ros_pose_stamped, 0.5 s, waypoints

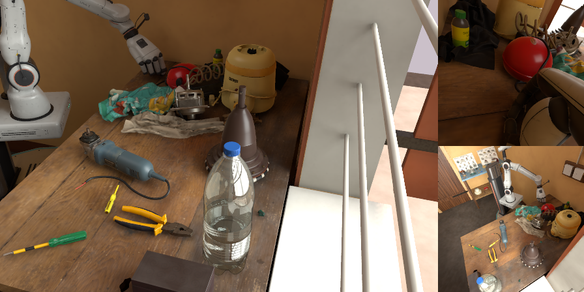R 598 79 757, 24 15 -96, 52 -85 0, 0, tips 25 55 154, 26 75 156, 9 62 96, -14 58 85, -31 57 77. Base. Camera 589 -1586 1511, 14 81 -56, 99 -15 3
pose: {position: {x: 0.5978, y: 0.0794, z: 0.7573}, orientation: {x: -0.952, y: -0.270, z: -0.138, w: 0.037}}
gripper: {position: 0.0000}
thumb: {thumb_x: 0.0247, thumb_y: 0.0551, thumb_z: 0.1542}
index: {index_x: 0.0264, index_y: 0.0754, index_z: 0.1564}
middle: {middle_x: 0.0091, middle_y: 0.0621, middle_z: 0.0958}
ring: {ring_x: -0.0141, ring_y: 0.0584, ring_z: 0.0852}
little: {little_x: -0.0306, little_y: 0.0575, little_z: 0.0771}
base: {forward: 0.0000, left: 0.0000, turn_left: 0.000}

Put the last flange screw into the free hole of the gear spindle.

pose: {position: {x: 0.5984, y: 0.0795, z: 0.7645}, orientation: {x: -0.952, y: -0.270, z: -0.139, w: 0.037}}
thumb: {thumb_x: 0.0245, thumb_y: 0.0567, thumb_z: 0.1536}
index: {index_x: 0.0264, index_y: 0.0743, index_z: 0.1564}
middle: {middle_x: 0.0090, middle_y: 0.0620, middle_z: 0.0955}
ring: {ring_x: -0.0142, ring_y: 0.0586, ring_z: 0.0852}
little: {little_x: -0.0301, little_y: 0.0574, little_z: 0.0769}
base: {forward: 0.0001, left: -0.0001, turn_left: 0.000}
